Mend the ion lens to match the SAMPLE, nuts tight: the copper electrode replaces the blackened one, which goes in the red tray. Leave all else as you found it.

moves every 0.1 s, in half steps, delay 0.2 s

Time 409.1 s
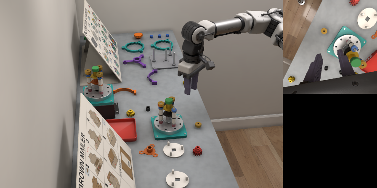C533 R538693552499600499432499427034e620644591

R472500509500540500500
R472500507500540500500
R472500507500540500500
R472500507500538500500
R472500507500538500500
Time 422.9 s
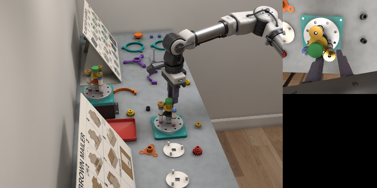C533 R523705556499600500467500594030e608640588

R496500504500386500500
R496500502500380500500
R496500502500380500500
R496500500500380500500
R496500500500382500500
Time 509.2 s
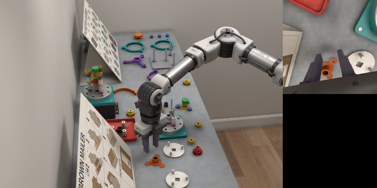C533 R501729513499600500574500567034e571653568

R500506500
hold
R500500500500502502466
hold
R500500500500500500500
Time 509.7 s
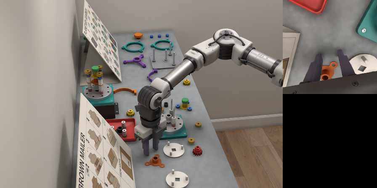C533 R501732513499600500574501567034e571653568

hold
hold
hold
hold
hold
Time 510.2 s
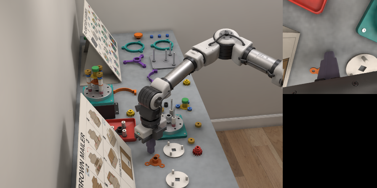C533 R501732513499600500574501567000e571653568

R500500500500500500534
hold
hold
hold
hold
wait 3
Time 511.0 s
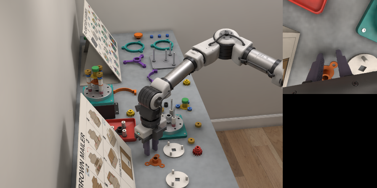C533 R501732513499600500574501567034e571653568

R500494500
R500482500
R500470500
R500460500
R500460500
R500464500
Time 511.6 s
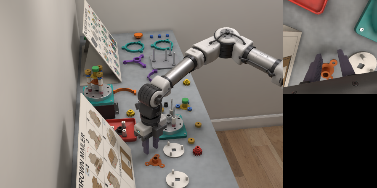C533 R501728513499600500574501567034e572651568

R500476500
R500488500
hold
R500500500
hold
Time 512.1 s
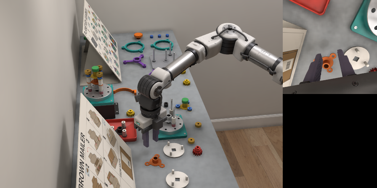C533 R501721513499600500574501567034e572648568

R500500500
R502500492500498500500
R505500484500496500500
R509500472500492500500
R513500462500490500500e490508492
R517500455500490500500e488504488
R515500457500490500500
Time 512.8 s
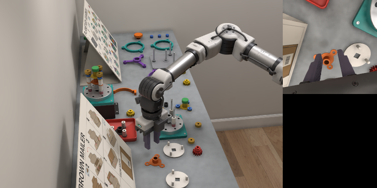C533 R503721508499600500571501570034e571648567

R513500466500492500500
R507500476500494500500
R504500488
hold
hold
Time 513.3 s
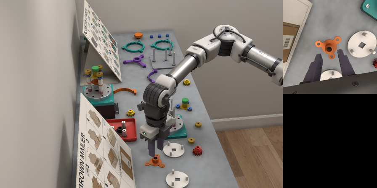C533 R506721500499600500567501574034e569648565

hold
R500510500
R500520500
R502528498
R502530498
R502530500
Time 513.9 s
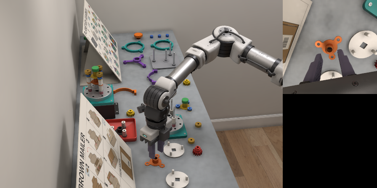C533 R506724500499600500567501574034e568650565

R500528500
R500524500
R500520500
R500514500
hold
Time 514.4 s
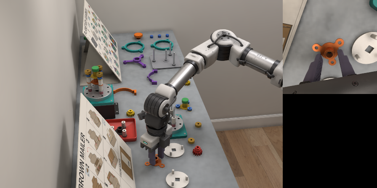C533 R506731500499600500567501574034e567653564

R500500500
R500498500498500500466
hold
hold
hold
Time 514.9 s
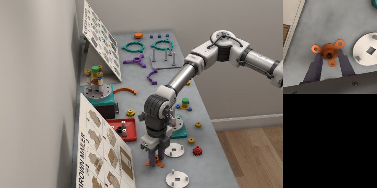C533 R506732500499600499567501574029e567653565

hold
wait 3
R500488500
R500472500502500500500
R500450502
R500432500
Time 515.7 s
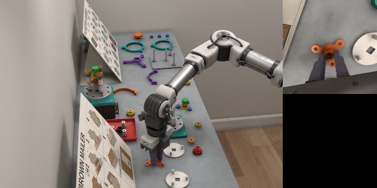C533 R506729500499600500567501574020e568652565

R498412500
R500400502
R502396510
R507402524500502500500
R514422546500506498500
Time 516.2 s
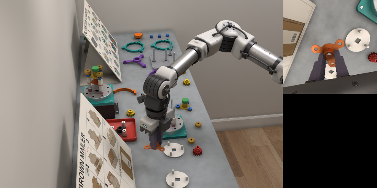C533 R506708501499600500567501574020e571641564

R520446567500510498500e543500541
R525472587500512500500e550526556
R529490599500512500500e560526560
R532498607500514500500
R534500605500514500500
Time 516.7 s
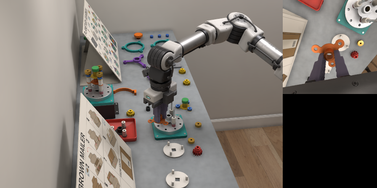C533 R511695519499600500573501569020e583640575

R531500601500514500500
R527500593500512498500
R523506575500510498500
R516514556500508500500
R509524532
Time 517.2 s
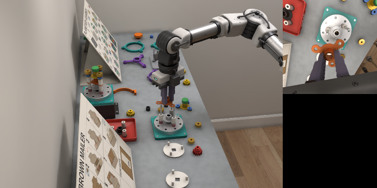C533 R518695543499600500580501560020e599641584

R505526516
R502518504
R500506500
hold
hold
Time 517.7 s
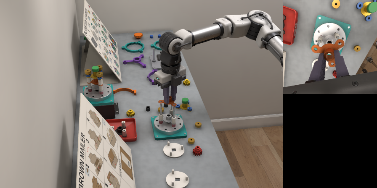C533 R520700547499600500581501559020e602644586

R500504500
R502510500
R502514500
R500512500
R500512500
R500512498
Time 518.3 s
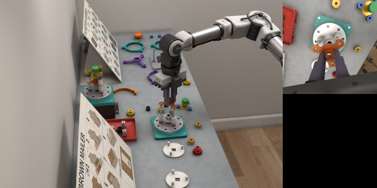C533 R520702547499600500581501559020e602645587

R500508500
hold
R500500500
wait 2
R500508500
R500520500
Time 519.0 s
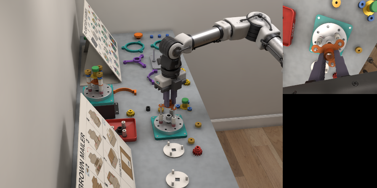C533 R520704547499600500581501559020e602645587

R500532500
R500538500
R500536500
R500528500
R500520500
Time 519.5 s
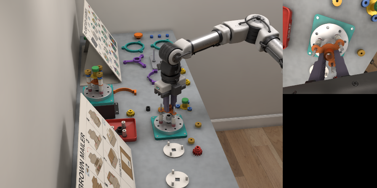C533 R520712547499600500581501559020e601649587

R500514500502500500510
R500506500500500500508
hold
hold
hold
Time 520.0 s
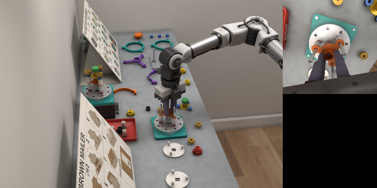C533 R520715547499600500581501559030e601650588

hold
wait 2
R500486500
R500470500
R500456500
R500450500
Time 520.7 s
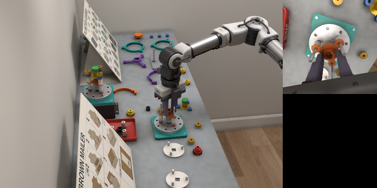C533 R520712547499600500581501559028e601649587

R498446500
R494446498500502500495
R478458493500504500500
R458472489500506500500
R429488484500510498500
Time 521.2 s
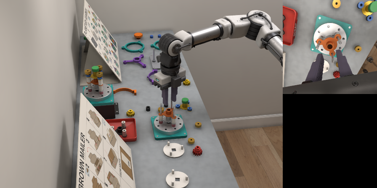C533 R518699547499600500582501558028e601643585

R409496479502514500500e419508459
R395500473502518500500
R389502474500518502500
R389506474500518502500
R395514475500516502500
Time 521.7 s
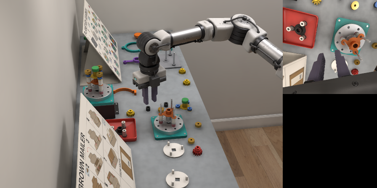C533 R496698541500600500588500547023e580644574

R415538481502514502500
R440562486502510502500
R466580493500506502500
R486584498
R496570502
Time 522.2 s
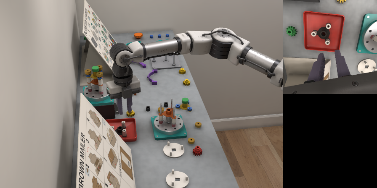C533 R477709537500600500593500538023e565651561

R500548500
R500522500
R500508500
hold
hold
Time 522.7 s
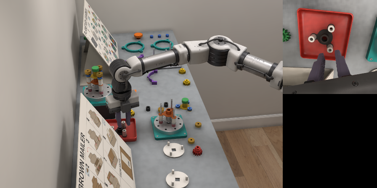C533 R477719537499600500593501538023e564657562

hold
R500512502
R500524502
R502532502
R502530500
R500528500
R500524500
